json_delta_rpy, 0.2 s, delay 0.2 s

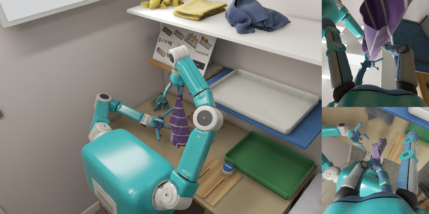R 381 13 475, 13 17 -98, -40 -89 -21, 0, tips 0 -5 125, 83 0 119, 0 7 128, -76 0 122. L 374 117 223, -3 -92 39, 57 -34 -75, 51, tips 0 32 123, 93 0 111, 0 -32 123, -96 0 108. Base. Camera -340 -722 1153, 51 62 -59, 73 -68 -8

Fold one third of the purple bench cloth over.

{"right": {"position": {"x": -2.7, "y": -4.8, "z": 7.5}, "rotation": {"roll": -0.4, "pitch": -2.6, "yaw": 6.6}}, "left": {"position": {"x": -3.6, "y": -5.9, "z": 3.7}, "rotation": {"roll": -3.1, "pitch": 4.6, "yaw": -2.7}}}
